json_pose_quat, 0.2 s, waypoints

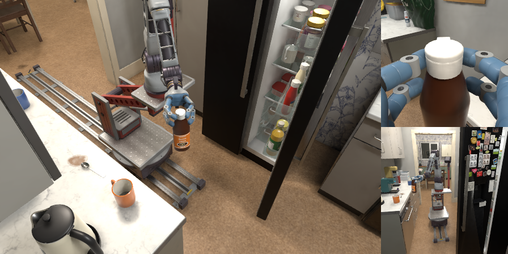R 749 -343 1216, 75 -65 -9, -65 -76 1, 25, tips 18 -20 145, 18 20 146, -18 31 146, -18 -31 146. Base. Camera 1224 -867 1897, -44 54 -71, 77 64 0
{"arm": {"position": [0.749, -0.343, 1.216], "rotation": [0.239, 0.694, -0.254, 0.630], "gripper": 0.025, "thumb": [0.018, -0.020, 0.145], "index": [0.018, 0.020, 0.146], "middle": [-0.018, 0.031, 0.146], "ring": [-0.018, -0.031, 0.146]}, "base": [0.000, 0.000, 0.000]}

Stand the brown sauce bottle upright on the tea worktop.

{"arm": {"position": [0.723, -0.391, 1.212], "rotation": [0.263, 0.684, -0.281, 0.620], "gripper": 0.010, "thumb": [0.018, 0.009, 0.129], "index": [0.018, -0.023, 0.120], "middle": [-0.018, -0.015, 0.124], "ring": [-0.018, 0.013, 0.126]}}
